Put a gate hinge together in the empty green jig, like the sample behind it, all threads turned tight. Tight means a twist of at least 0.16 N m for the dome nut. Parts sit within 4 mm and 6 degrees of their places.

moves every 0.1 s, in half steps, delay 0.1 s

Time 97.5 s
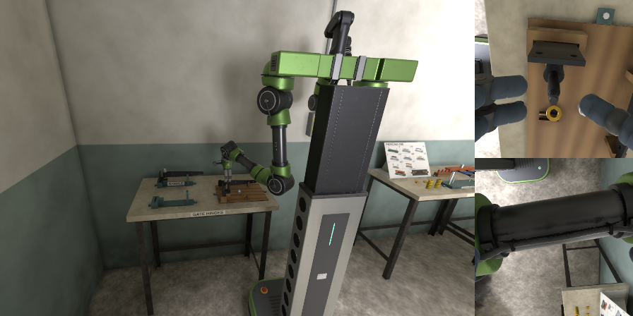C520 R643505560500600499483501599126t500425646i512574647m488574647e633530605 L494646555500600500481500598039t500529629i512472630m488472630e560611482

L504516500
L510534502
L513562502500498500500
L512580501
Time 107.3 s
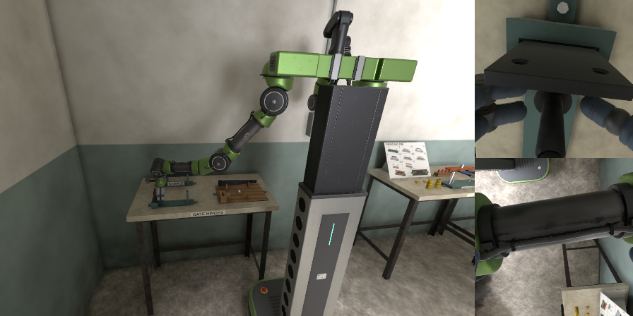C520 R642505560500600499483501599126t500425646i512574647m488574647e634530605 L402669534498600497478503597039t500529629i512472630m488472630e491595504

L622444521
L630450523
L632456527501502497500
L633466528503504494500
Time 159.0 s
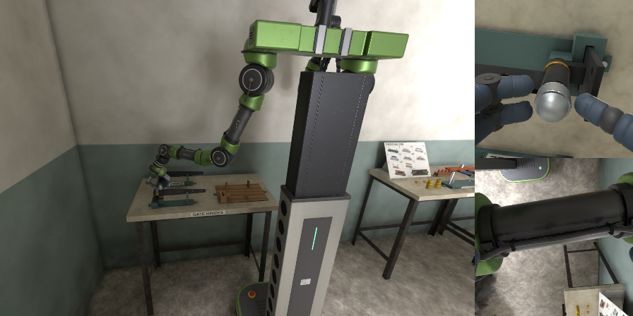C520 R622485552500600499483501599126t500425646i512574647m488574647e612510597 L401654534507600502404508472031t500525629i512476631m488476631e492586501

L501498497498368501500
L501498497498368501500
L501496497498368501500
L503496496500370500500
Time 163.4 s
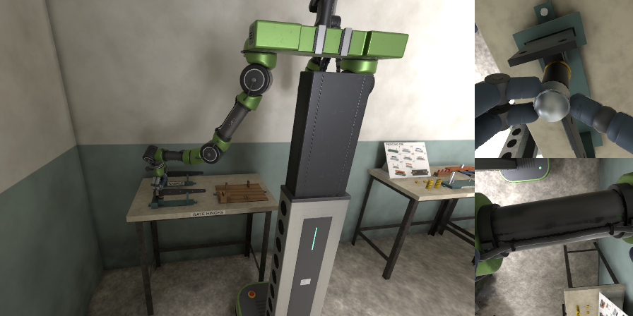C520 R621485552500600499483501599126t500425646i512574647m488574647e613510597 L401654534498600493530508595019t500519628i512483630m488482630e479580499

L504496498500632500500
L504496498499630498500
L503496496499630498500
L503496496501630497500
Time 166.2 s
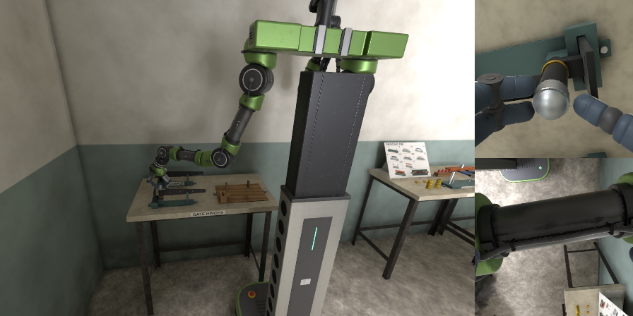C520 R621485552500600499483501599126t500425646i512574647m488574647e612510597 L400654534507600499401507512028t500524629i512478631m488478631e493587499

L503498496500466500500
L503498496500434500500
L504498498500404500500
L503498496500382500500
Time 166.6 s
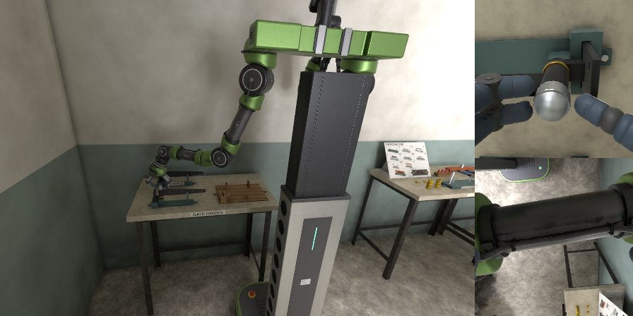C520 R622485552500600499483501599126t500425646i512574647m488574647e612510597 L400654534507600501401507488030t500525629i512477631m488476631e493586500

L502498499500372500500
L501496497498368501500
L501496497498368501500
L503496496498368501500
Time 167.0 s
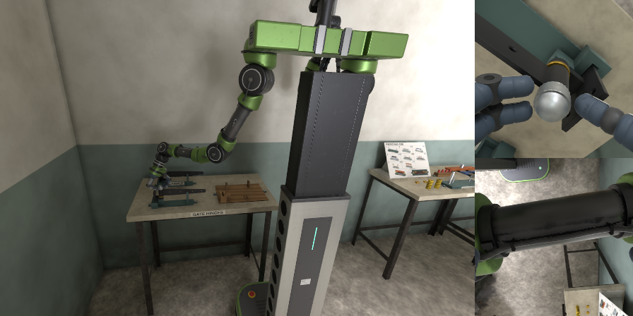C520 R621485552500600499483501599126t500425646i512574647m488574647e612510597 L401654534505600506435508425031t500525629i512477631m488476631e487583505

L503496496500368500500
L504496498500368500500
L504496498500370500500
L504496498499370498500
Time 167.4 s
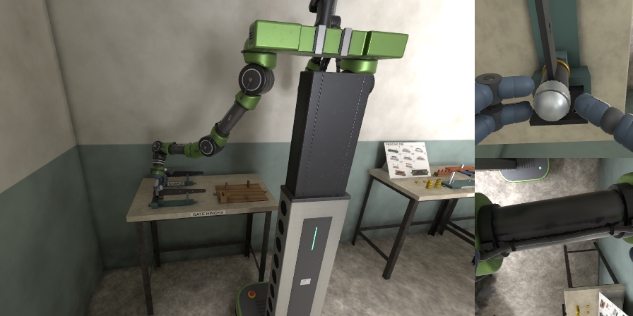C520 R622485552500600499483501599126t500425646i512574647m488574647e612510597 L401654534499600508507508401031t500525629i512477631m488476631e477577510

L504496498499370498500
L504496498499368498500
L504496498500368500500
L504496498500370500500
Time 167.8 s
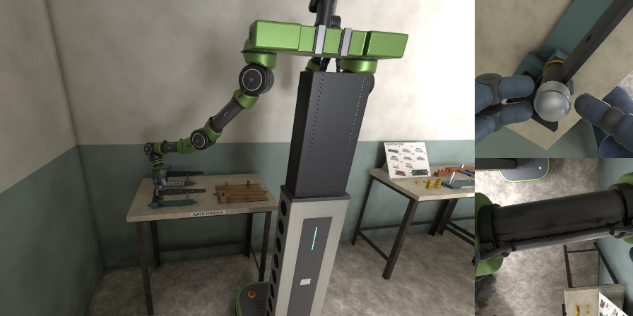C520 R621485552500600499483501599126t500425646i512574647m488574647e613510597 L401654534494600505574507433031t500525629i512477631m488476631e467569511

L504496498500370500500
L504496498500370500500
L504498498502368499500
L502498499502368499500
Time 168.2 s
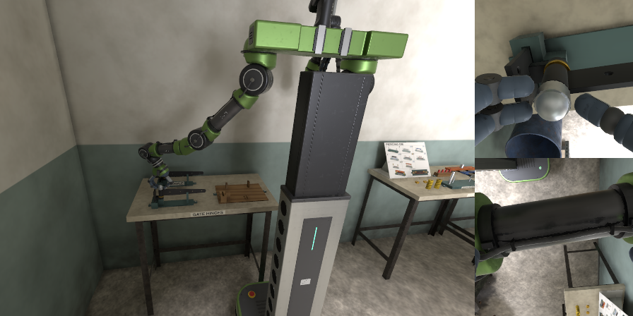C520 R622485552500600499483501599126t500425646i512574647m488574647e613510597 L401654534492600499600508503031t500525629i512477631m488476631e465568507

L504498498502368499500
L502498499500368500500
L504498498500370500500
L502498499502370499500
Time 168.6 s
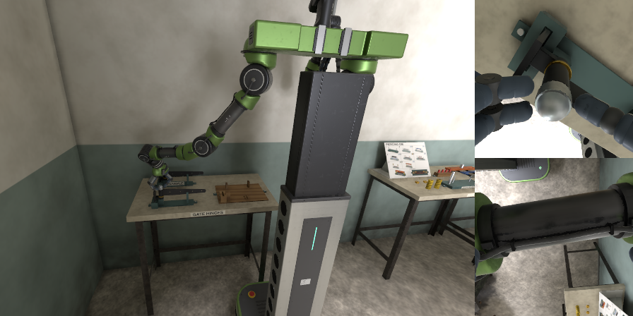C520 R621485552500600499483501599126t500425646i512574647m488574647e613510597 L400654534495600494569508572031t500525629i512477631m488476631e471574502

L502496499503370501500
L502498499501368502500
L504498498501368502500
L504498498500368500500
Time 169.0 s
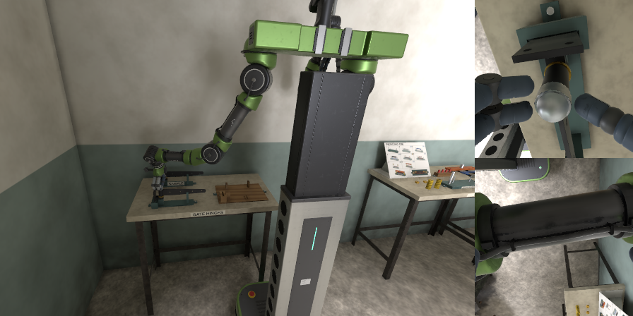C520 R622485552500600499483501599126t500425646i512574647m488574647e613510597 L400654534501600492499508600031t500525629i512477631m488476631e481582498

L502498499501370502500
L502498499501382502500t500496501i500505500m500505500
L503498501501404502500
L500496500501436502500t500495501i500505500m500505500
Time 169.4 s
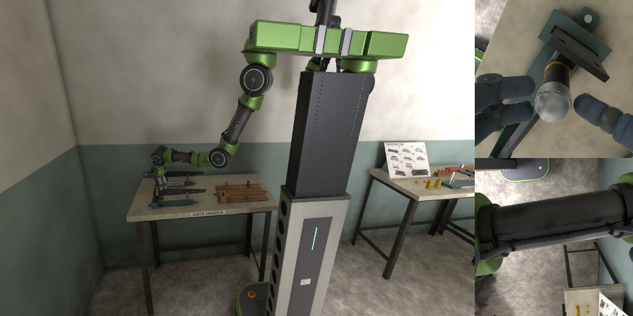C520 R622485552500600499483501599126t500425646i512574647m488574647e612510597 L400654534506600495432508573027t500523630i512479631m488478631e490586497

L502498499501466502500t500495500i500505500m500506500
L502498499t500499500i500505500m500501500
Lt500497497i500502498m500503498
Lt500494496i500504497m500505497
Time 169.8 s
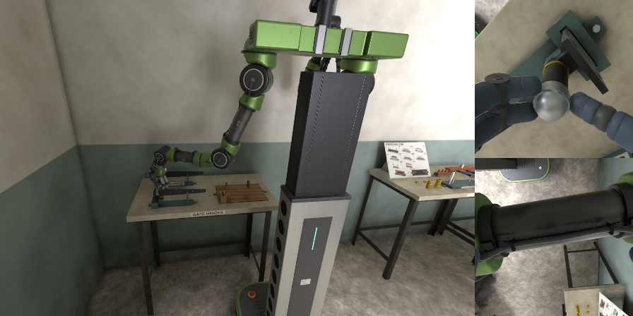C520 R622485552500600499483501599126t500425646i512574647m488574647e612510597 L400654534506600496418507557021t500520630i512483632m488481632e493587497

Lt500492496i500505497m500506497
Lt500494497i500504498m500504498
L502496499
hold
L500496500500500500500
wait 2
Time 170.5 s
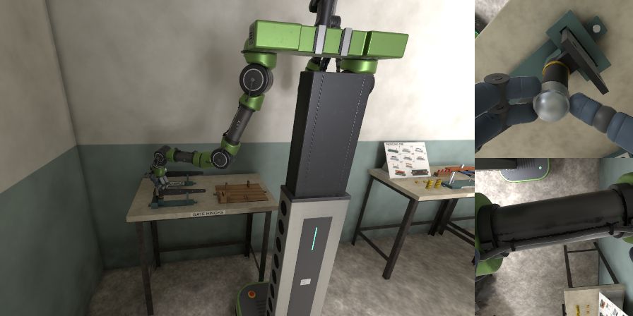C520 R621485552500600499483501599126t500425646i512574647m488574647e612510597 L400654534506600496418507557020t500519629i512482631m488482631e493587497

L502496499i500505497m500506497
Lt500494497i500506497
L502496499500504500500t500493497i500507497m500507497
L502496499500524500500
L502496499500550500500
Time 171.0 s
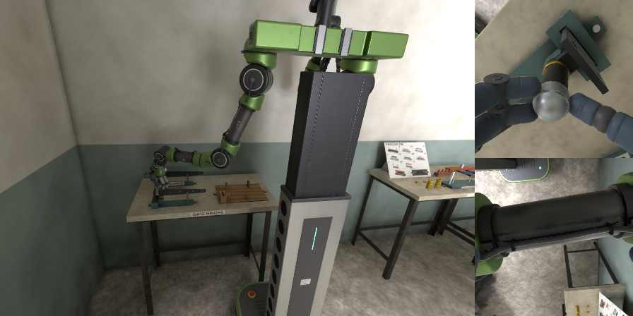C520 R621485552500600499483501599126t500425646i512574647m488574647e612510597 L400654534506600496419507558020t500519629i512482631m488482631e493587498

L503496501500582500500
L504496500500608500500
L504496500502624499500
L504496498503630501500
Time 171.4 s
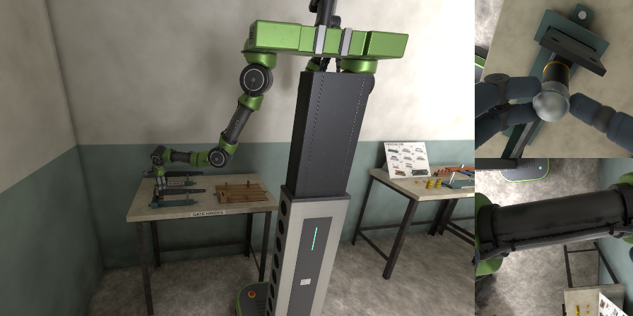C520 R621485552500600499483501599126t500425646i512574647m488574647e612510597 L400654534504600493455508589019t500519629i512482631m488482631e489585497

L504496498503632501500
L504496498503632501500
L504496498502632499500
L504496498502632499500
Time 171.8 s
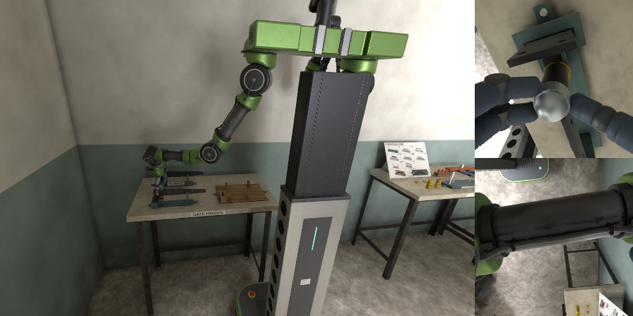C520 R622485552500600499483501599126t500425646i512574647m488574647e613510597 L401654534498600493530508595019t500519629i512482631m488482631e480581498

L504496498500632500500
L504496498500632500500
L504496498500630500500
L503496496499630498500
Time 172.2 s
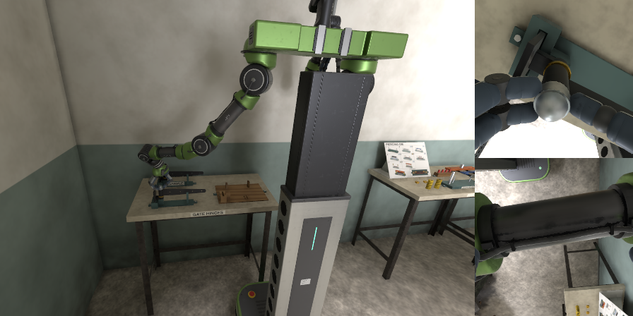C520 R621485552500600499483501599126t500425646i512574647m488574647e613510597 L401654534493600496588508547019t500519629i512483631m488482631e470574503

L503496496499630498500
L503496496499632498500
L501496497500632500500
L501496497500632500500t500494497i500505497m500505497
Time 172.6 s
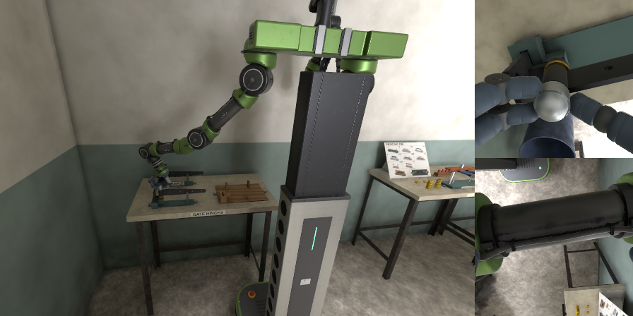C520 R622485552500600499483501599126t500425646i512574647m488574647e613510597 L401654534493600502596507473019t500519629i512483631m488482631e464567508

L501496497500632500500t500495498m500504498
L501496497500632500500t500494497m500505497
L501496497500632500500t500493496i500506497
L501496497498630501500t500492496m500506497
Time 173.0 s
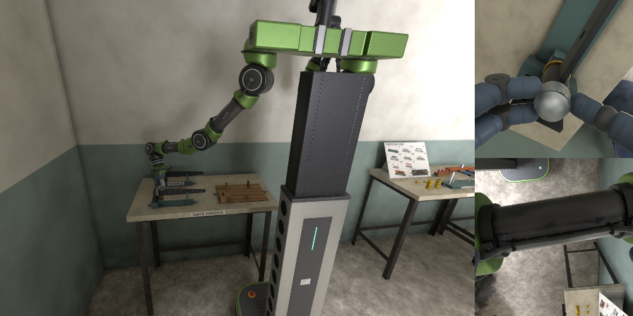C520 R622485552500600499483501599126t500425646i512574647m488574647e613510597 L401654534496600507549508413020t500519629i512483630m488482630e468570511

L499496498498630501500
L499496498498632501500
L500496500500632500500
L502496499500632500500
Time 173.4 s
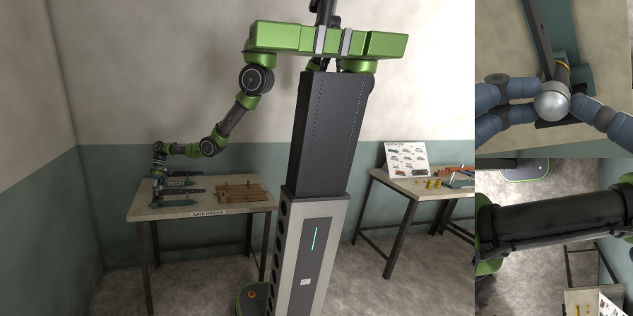C520 R622485552500600499483501599126t500425646i512574647m488574647e612510597 L400654534502600507475508404020t500519629i512482630m488482630e478577509

L502496499501630502500
L502498499501630502500
L502498499501632502500
L502496499499628503500t500495498i500505498m500505498
